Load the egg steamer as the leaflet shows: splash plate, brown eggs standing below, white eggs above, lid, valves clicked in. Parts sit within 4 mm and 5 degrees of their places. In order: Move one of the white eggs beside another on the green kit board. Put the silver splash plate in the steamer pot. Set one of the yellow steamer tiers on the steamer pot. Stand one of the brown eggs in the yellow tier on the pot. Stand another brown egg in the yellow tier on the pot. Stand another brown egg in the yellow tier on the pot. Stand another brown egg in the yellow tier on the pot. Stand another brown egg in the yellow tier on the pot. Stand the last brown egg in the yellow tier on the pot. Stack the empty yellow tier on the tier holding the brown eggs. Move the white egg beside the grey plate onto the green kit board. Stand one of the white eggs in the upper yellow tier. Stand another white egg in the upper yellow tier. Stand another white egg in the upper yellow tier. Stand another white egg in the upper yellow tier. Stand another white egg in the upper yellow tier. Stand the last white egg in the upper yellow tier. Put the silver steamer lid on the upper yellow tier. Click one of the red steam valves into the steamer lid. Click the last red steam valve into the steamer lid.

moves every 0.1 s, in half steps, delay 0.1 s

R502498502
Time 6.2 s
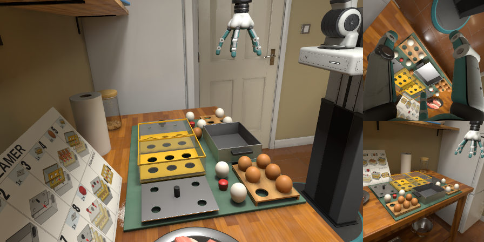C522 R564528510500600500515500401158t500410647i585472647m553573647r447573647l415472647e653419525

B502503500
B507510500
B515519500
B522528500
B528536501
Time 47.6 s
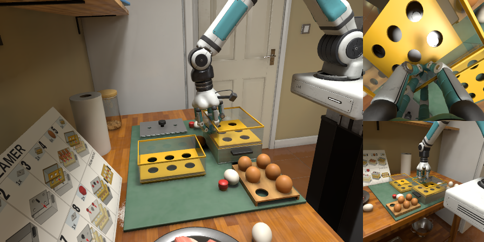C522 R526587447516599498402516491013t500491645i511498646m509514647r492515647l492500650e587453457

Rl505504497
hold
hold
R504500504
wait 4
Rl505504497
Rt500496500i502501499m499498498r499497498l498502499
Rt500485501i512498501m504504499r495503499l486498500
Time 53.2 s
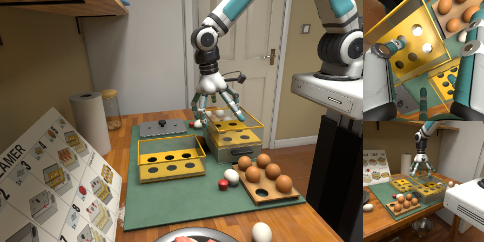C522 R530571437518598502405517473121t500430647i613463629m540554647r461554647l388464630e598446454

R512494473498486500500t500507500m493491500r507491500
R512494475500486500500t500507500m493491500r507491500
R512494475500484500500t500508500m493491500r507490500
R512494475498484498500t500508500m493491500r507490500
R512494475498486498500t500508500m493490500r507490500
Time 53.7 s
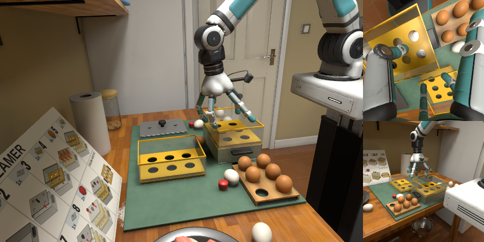C522 R533570429518598503411518459091t500441647i613463629m530541647r471540647l388464630e599446451

R512494477500486500500t500508500m493490500r507490500
R512494475500484500500t500509500m493490500r507490500
R512494475500486498500t500510500m493491500r506491500
R512494475498486498500t500511500m497495500r503495500
R512496475498484498500t500511500m497496500r502497500
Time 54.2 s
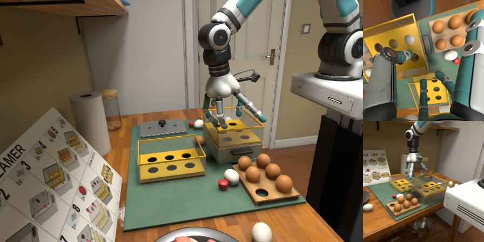C522 R536569422519598506417519447060t500455647i613463629m520528647r480527647l388464630e600446448

R512496475500484498500t500511500
R512496475500486500500t500506498i499500501m496495498r504495498
R512496475498486500500t500501500i499500500m500499500r501499500
R512496477498486498500t500502500
R512496477500486498500t500507498i500501500m497496498r503496498l500499500
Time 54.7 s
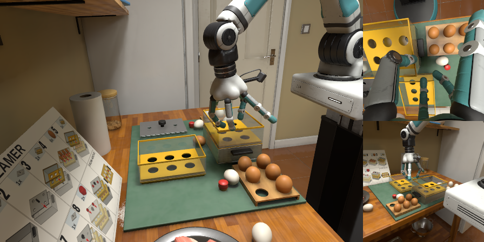C522 R539568414519598508426520435049t500464647i610464631m518525647r482525647l388464630e601446445

R512498475500484498500t500501500i502500498m500501500r499501500l499500499
R512498473498484498500t500501500
R512498475498486498500i502499498m502503501l499500499
R512500477498486498500
R512502477498486498500
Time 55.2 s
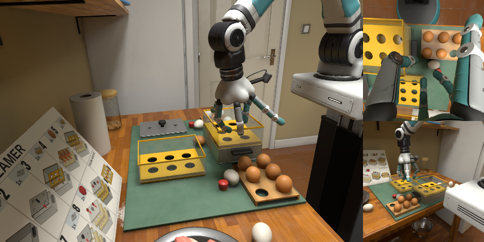C522 R542568407519598511437521425048t500468646i609465633m518526646r481525646l387464629e601447441

R512504477500486498500i504499496
R512508475500486498500
R510512477498484498500
R510514479498484498500
R512516479498486498500
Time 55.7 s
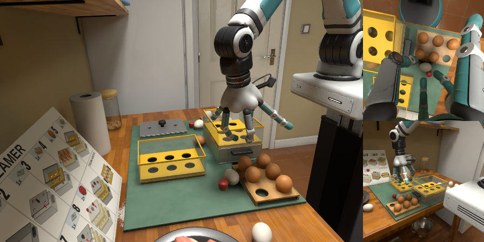C522 R545571400520597513449522417048t500468646i609465633m519526647r481526646l387464629e600449437

R512522479498486498500
R510528481500486498500
R508532483500486498500
R510534483498486498500
R509536485498486498500
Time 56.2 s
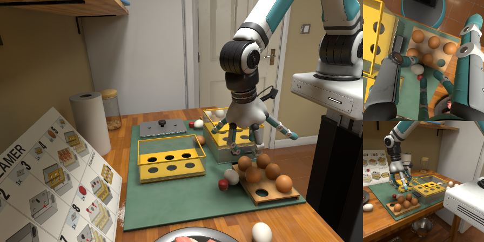C522 R547580394520597516461523411048t500468646i609465633m519526647r481526646l387464629e597453431

R509536491498490498500
R506534497
R504522500
R504508502
hold
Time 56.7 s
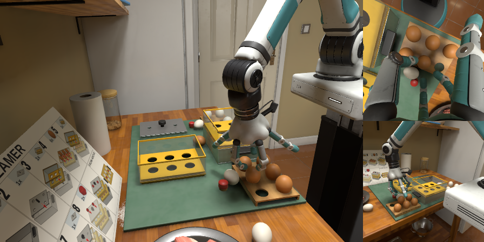C522 R548587392521597516466523409048t500468646i609465633m519526647r481526646l387464629e594457428

R502498502
R502498502500498500500
hold
hold
R502512502500500502500
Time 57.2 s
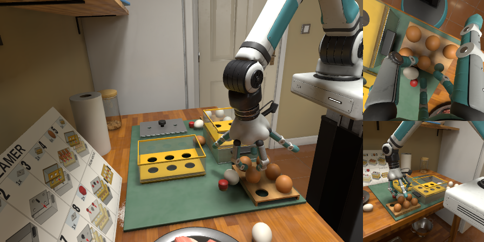C522 R548587392521597516466523409048t500468646i609465633m519526647r481526646l387464629e594457428

R502524504
R504534504
R504538504
R504534504
R504524504
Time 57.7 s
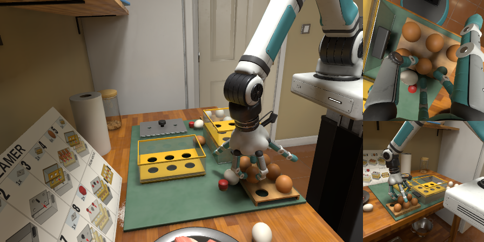C522 R549597392520597516466523409048t500468646i609465633m519526647r481526646l387464629e591461425

R504512504
hold
hold
Rt500501500m499499500r501499500
Rt500504500m497496500r503496500
Rt500508500m495493500r505493500
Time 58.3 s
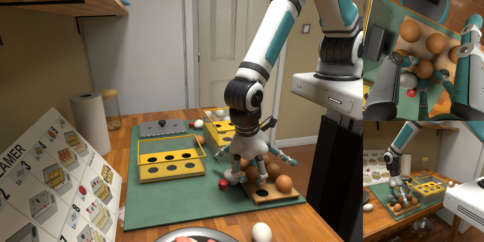C522 R549598393520597516466522409046t500469646i609465633m518525647r482525646l387464629e591462425

Rt500510500m494491500r506492500
Rt500511500m493490500r507491500
Rt500501500m499498499r501499500
Rt500505496i503499497m497495496r502497497l502500502
Rt500510494i500499500m494492494r505494495l506502505
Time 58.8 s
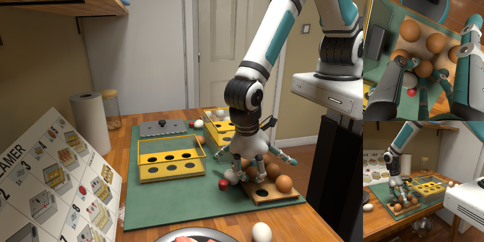C522 R549598393520597516466522409036t500473648i609465633m516522648r485520648l387463629e591462425

Rt500512494i497501503m493490494r506492495
Ri495502504l506502505
Ri494502505l506502505
Ri495502504l506502505
Ri495501504m494491495r505493496l506502504
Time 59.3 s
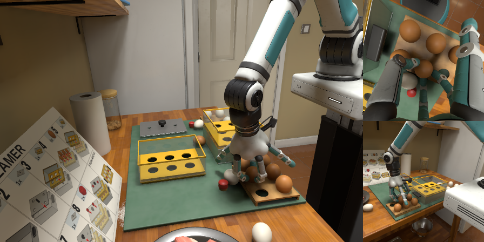C522 R549598393520597516466522409035t500474647i603467638m515521647r486519647l397466637e591462425

R502496502i497501502l506502504
R502480502l506502504
R500462504500498500500i499500500l506502504
R497444516500492500500i498501501
R493430532498486502500i497501502r506494496
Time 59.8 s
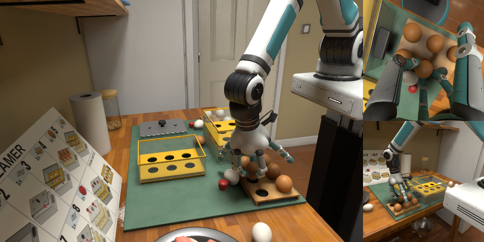C522 R548591394519597517469522408035t500474647i598468641m515521647r486519646l405469643e593458427

R492422549498476502500i495502503
R490418563498470502500
R488416569500468500500
R488420573500466500500
R485434577500464500500i498500501
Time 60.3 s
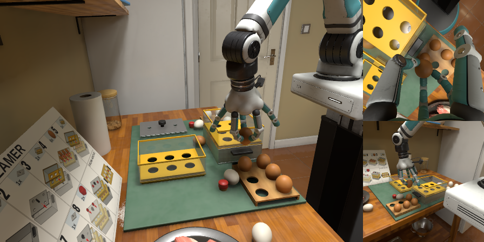C522 R545569411513597519495520402035t500474647i594470643m516521647r486519646l406470643e605445441

R485450581500464502500
R485478585500464500500
R484502589502464500500
R482516591504464500500
R484520589504462500500
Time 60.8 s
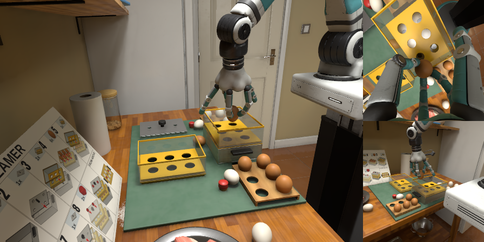C522 R540565434505597522529520407035t500474647i592470644m516521647r486519646l406470643e610441451

R484522589504462500500
R484524589502464500500
R487526585502466500500
R487528579504470502500
R491530553504480502500
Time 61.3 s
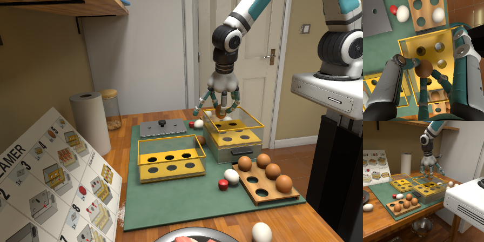C522 R535572458498597525559522422035t500474647i592470644m516521647r486519646l406470643e608441457

R498532528502490500500
R499524512
R502512504
R502504502500500502500
hold
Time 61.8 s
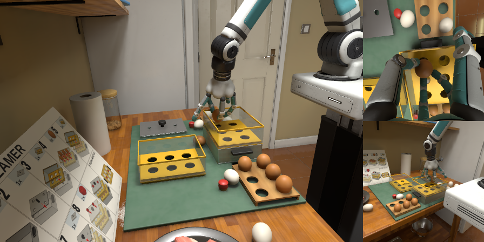C522 R534578461496597526562522425035t500474647i592470644m516521647r486519646l406470643e604442458

hold
R502508502r504494497
R502518502
R500520504
R500520504
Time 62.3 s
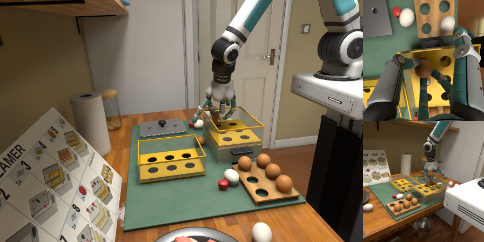C522 R534582462496597526562522425035t500474647i592470644m515521647r486519646l406470643e602444457

R502518502498500502500
R502514502t500509496m496493497r504495498
Rt500503499m498498499r501498499
Rt500499500m500501500r500501500
hold
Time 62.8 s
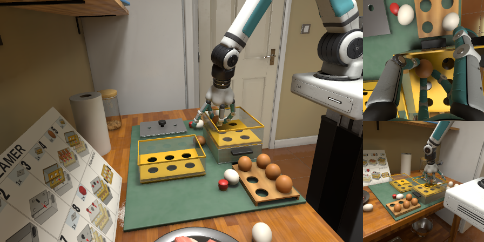C522 R534585462495597525562522425037t500472647i592470644m516522647r485520647l406470643e600445457

Rt500499500m500501500r499501500
Rm501501500
Rt500497500m502502500r498502500
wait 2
Rt500500499i510497494r499502500l491497494
Ri515495490r499502500l486495490
Ri515495489l486495490
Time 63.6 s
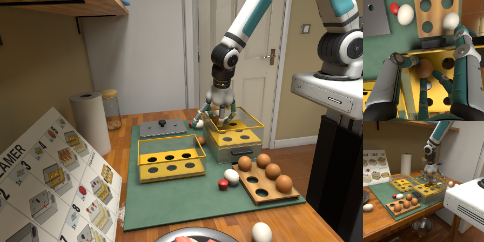C522 R534585462495597525562522425044t500470646i600467640m518524647r483523647l399467639e600445457

Ri511497491l490497492
Ri507498494l493498494
Ri505499496
R502496502l496499496
R502482500l498499498
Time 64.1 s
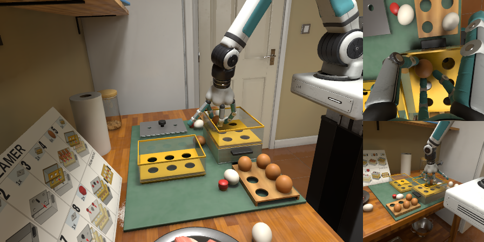C522 R534585462495597525562522425044t500470646i612464630m518524647r482524647l388464630e600445457

R504464496
R510452483l498499498
R515448467498500500500t500499501i500500499m500501500r499501500l499500499
R525458440494500497500
R537468419492500497500t500499500
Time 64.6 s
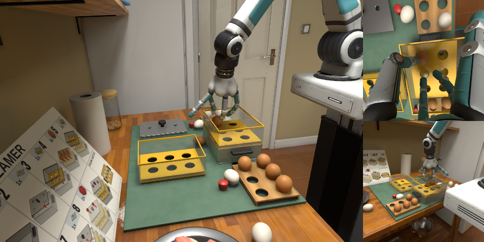C522 R537573453496597523562521424046t500469647i611464631m518525647r482525647l388463630e610440456

R542474409490500497500i504499496r500501500
R542476405490500497500i504498496
R542480405490500499500
R544486405490500499500
R544498405488500497500
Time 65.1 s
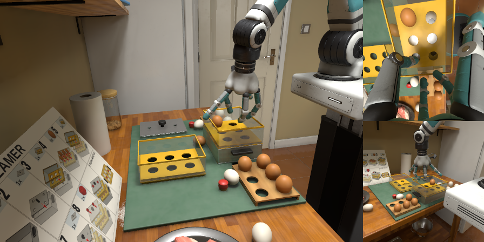C522 R549568427497599516562514423047t500469646i611464631m518525647r482525647l387464629e618438452

R543510403488500497500
R540522405488500497500
R540532407488500497500
R540538409490500497500
R542540411490500499500
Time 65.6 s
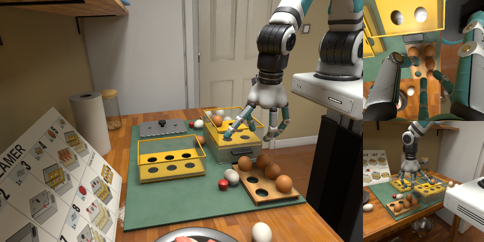C522 R560574400499600507563506422047t500469646i611463631m518525647r482525647l387464629e616440443

R540540415488500499500
R535538423490500497500
R525538448494500497500
R512536473494500499500
R505524492
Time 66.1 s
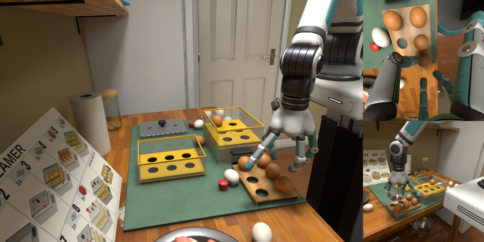C522 R568585382500600501563500422047t500469646i611463631m518525647r482525647l387464629e612446431

R502512502
hold
R502500502
hold
hold
R500510502
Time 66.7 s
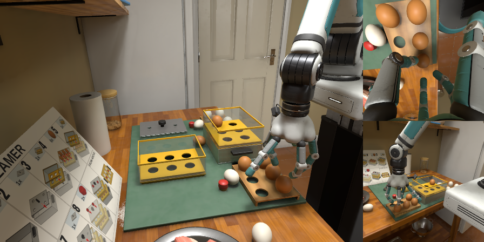C522 R568587382500600500563500422047t500469646i611463631m518525647r482525647l387464629e611446431

R500524500
R500534500
R500536500
R500532500
R502526502
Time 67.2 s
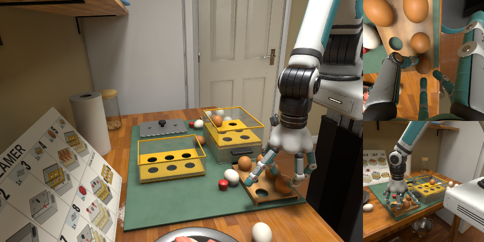C522 R567596381500600500563500422047t500469646i611463631m518525647r482525647l387464629e607451426

R502514502
R502502502
hold
Rt500501500i502500498m498497499r501498500
Rt500505500m496494499r503495500
Rt500508500m494492499r505493500
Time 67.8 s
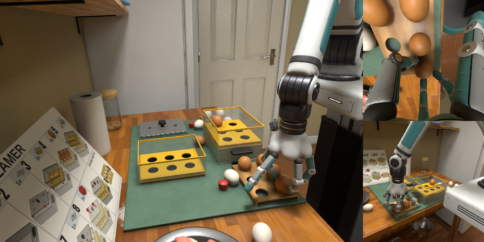C522 R567598381500600500563500422043t500470646i611464631m517523647r483524647l387464629e606452425

Rt500510500i502499498m494491500r506491500
Rt500501500m499499500r502497500
Rt500504497i501499499m497496497r503497497l501500501
Rt500509495i498501502m495493495r505494495l505502504
Rt500510495i494502505m494493495r505493495l506502505
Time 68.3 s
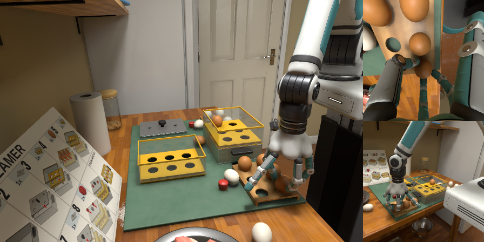C522 R567598381500600500563500422037t500473647i611464631m515521647r484521647l389464631e606452425

Rt500507497i492503506m496494497r504495497l506502505
Ri493502505l506502505
Ri494502505l506502505
Rt500507497i494502504l506502504
Ri494502504m495494497l506502504
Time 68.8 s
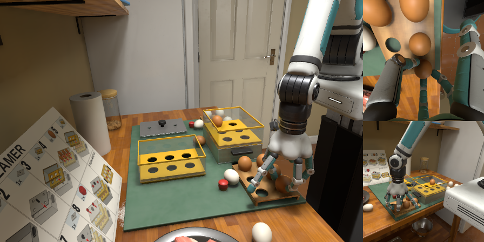C522 R567598381500600500563500422036t500473646i602467639m515520647r484521647l398467638e606452425

Ri498501501l507502504
Rt500508497r505495497l507502504
R502488502t500508496m495494496l507502504
R500472502r505494497l506502503
R497454510m495493496
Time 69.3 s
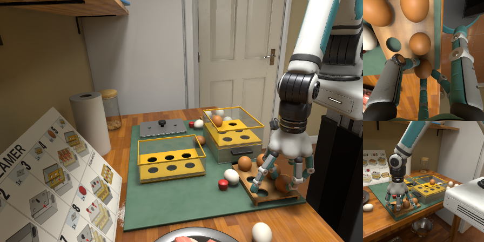C522 R567595381500600500563500422036t500473646i595469643m515521646r485521647l408470644e607450426

R494440524l503501501
R484428541
R477422554t500509496
R472422564t500510496m494492496r506493496
R472424570502500500500
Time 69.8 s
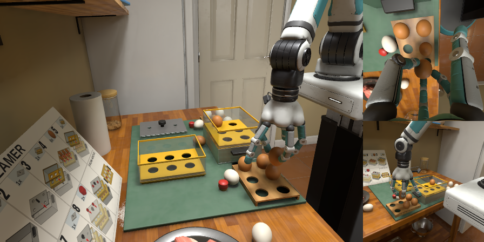C522 R562576393500600499563499422036t500473646i595469643m515520646r485521647l411471645e616441441

R468432573
R465444581
R462460589
R460474595
R457486597
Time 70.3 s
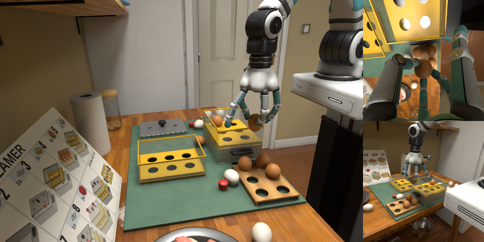C522 R552563416500600499563499422036t500473646i595469643m515520646r485521646l411471645e622437454

R455496597
R455508597
R457516597
R462530589
R467550575
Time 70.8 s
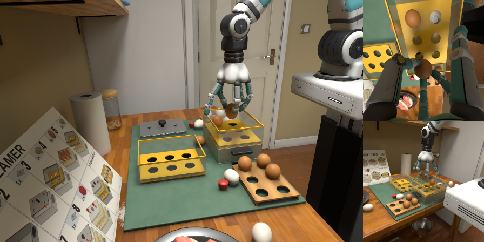C522 R540566441500600499563499422036t500473646i595469643m515520646r485521646l411471645e616438459

R477556552
R488548527
R497534510
R502518504
R502506502
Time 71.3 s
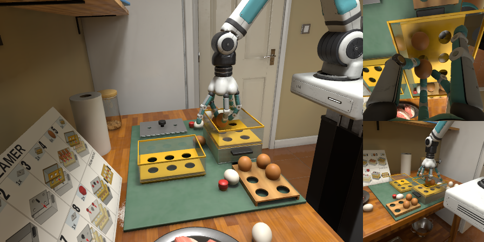C522 R537578449500600500563500422036t500473646i595469643m515520646r485521646l411471645e606441459

hold
Rm493493496
R502500502
hold
R502504500
R502512498
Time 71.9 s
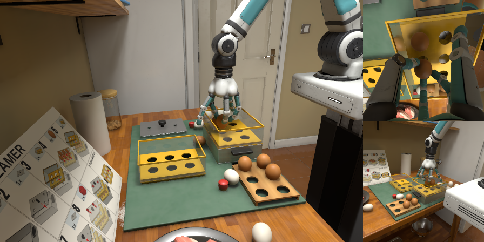C522 R536578449500600500563500422036t500474646i595469643m515521646r485521646l411471645e606442459

R500520498498500500500
R500522500
R502520502
R502516502500500502500
R502510502t500505498i503499498m497496498r503496498
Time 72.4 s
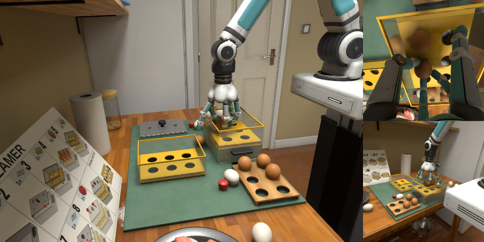C522 R536584448500600499563499422036t500474646i595469643m515521646r485521646l411471645e601444458

Rt500499500i501500500m500499500r500499500
R502500502m500501500r500501500
Rm500501500r500501500
Rt500499500m500501500r499501500
Rm501501500r499501500l498499499
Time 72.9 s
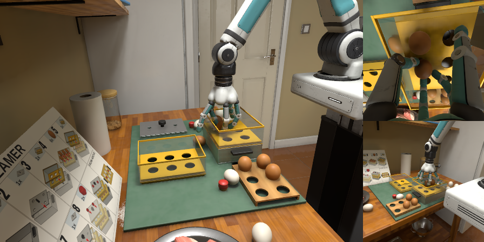C522 R536585448500600499563500422041t500471646i595469643m516522647r483523647l411471645e601444458

Rt500496500i503499498m502503500r497503500l496499498
Rt500497500m502504500
Rt500498500i504498497m502502500r499502500l495498497
Ri509497493m501501500l489496494
Ri510497493l488496492
Ri510497492l488496492
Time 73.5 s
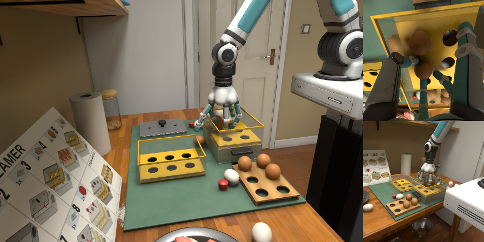C522 R536585448500600499563500422047t500468646i605466636m518525647r482525647l398467638e601444458

Ri508497493l489497492
Ri506498495
Rl495498496
R502490502i502499498
R502474502
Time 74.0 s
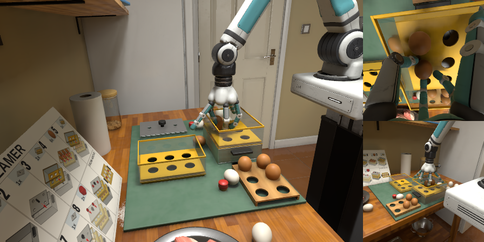C522 R536584448500600499563500422047t500468646i612464630m518525647r482525647l388463630e602444458

R504458498500498500500l499500499
R509446491500494502500
R516448479502486504500t500499500m500501500r499501500
R525460464506476505500
R530474452508470505500l498499498
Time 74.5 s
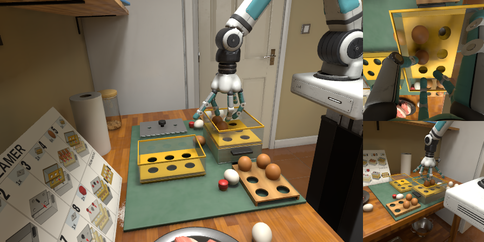C522 R539572443497600501571503430048t500468646i612463629m518526647r481526647l389464631e613439458

R533484449507466507500
R535492449507466507500
R535496449508466505500l499500499
R535496449508466505500
R535498449508468505500
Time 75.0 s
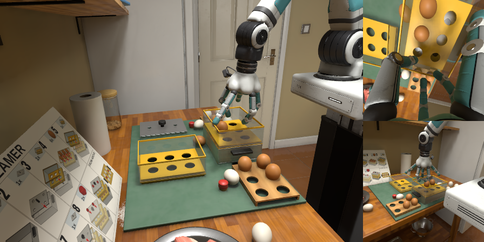C522 R549570427489599508591513460049t500468646i612463629m518526647r481526647l388464630e621437455

R534500451508468505500
R534500451508466505500l498499498
R535504449508466505500
R535510449510468505500
R532516451510468505500l499500499
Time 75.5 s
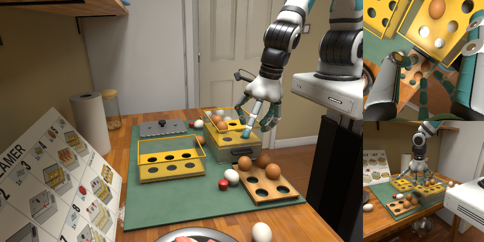C522 R557571413482598512597520489049t500468646i612463629m518526647r481526647l387463629e624437450

R532522451510468503500
R532528453512468503500
R532532453512468503500
R532534453512468503500
R530534456512470503500
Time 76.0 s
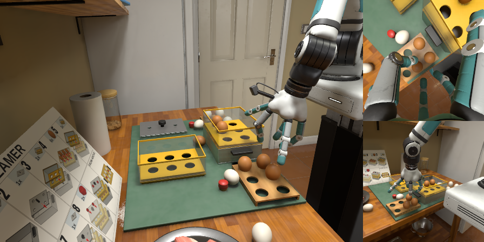C522 R566579399474595517595522522049t500468646i612463629m518526647r481526647l387463629e622440439

R521534468508476501500
R509534485504486500500
R502528496
R502516502
R502506504
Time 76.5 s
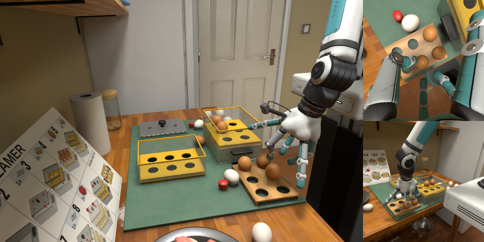C522 R568588394471594518592522534049t500468646i612463629m518526647r481526647l387463629e619444430

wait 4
R500498502
hold
hold
hold
R498510502
R494524501500498500500
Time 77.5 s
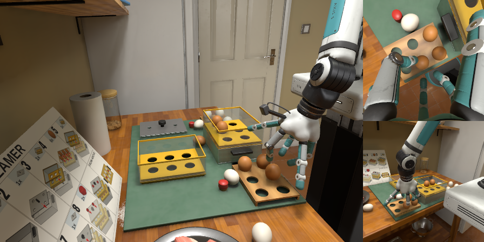C522 R568588394471594518592522534049t500468646i612463629m518526647r481526647l387463629e618445429

R494534503
R494538503
R496534504
R497526506
R500514504
